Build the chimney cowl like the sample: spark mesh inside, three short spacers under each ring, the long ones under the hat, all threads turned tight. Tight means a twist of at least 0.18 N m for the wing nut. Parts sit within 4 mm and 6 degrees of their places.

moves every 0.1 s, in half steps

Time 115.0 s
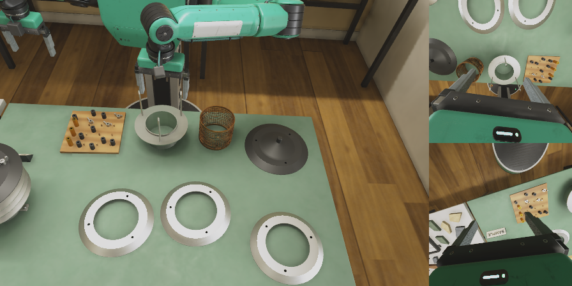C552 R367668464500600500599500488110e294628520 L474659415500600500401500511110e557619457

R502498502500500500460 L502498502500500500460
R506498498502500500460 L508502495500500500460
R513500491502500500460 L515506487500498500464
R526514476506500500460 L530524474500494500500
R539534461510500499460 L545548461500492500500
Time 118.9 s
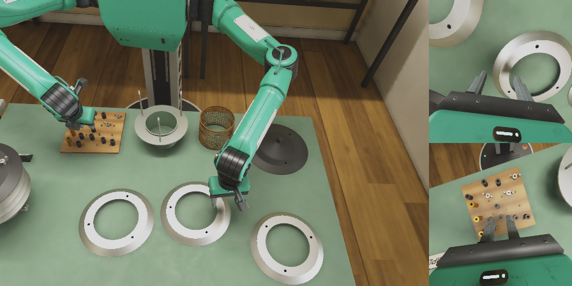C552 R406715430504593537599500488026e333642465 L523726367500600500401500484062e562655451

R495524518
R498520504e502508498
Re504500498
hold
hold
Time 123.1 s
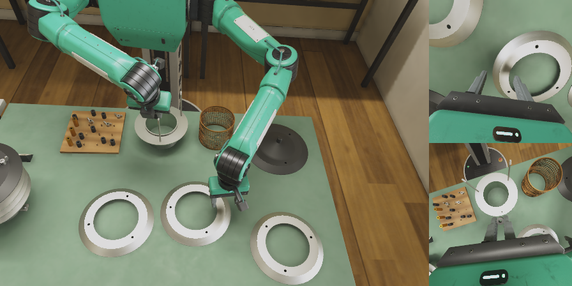C552 R469680414505593537599500488015e394631454 L523726367500600500401500484062e562655451

hold
hold
hold
hold
R499506514
R502516522
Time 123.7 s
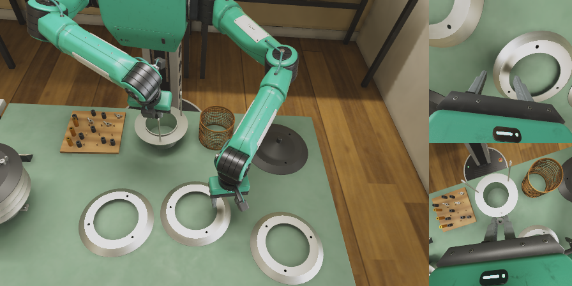C552 R469681416505593537599500488015e393631454 L523727367500600500401500484062e562655451

R500518522
R499514518
R499512514
R500512506
R498516502
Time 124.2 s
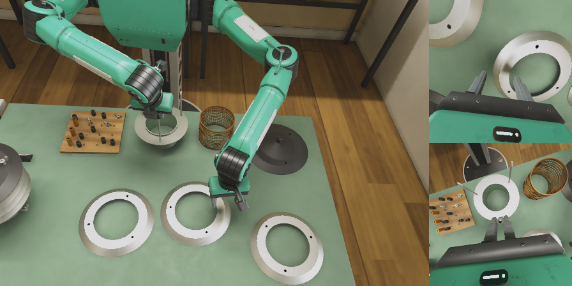C552 R469686418505593537599500488015e390632453 L523726367500600500401500484062e562655451

R498524502
R498544502
R498564504
R498576504e502538494
R498580502
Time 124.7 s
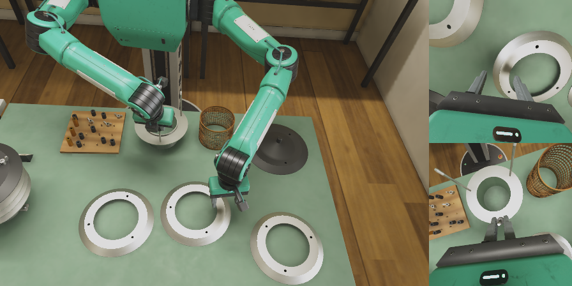C552 R469702418505593537599500488015e390640451 L523727367500600500401500484062e562655451

R498572502
R498562502
R498546502
R498526502
R498510504
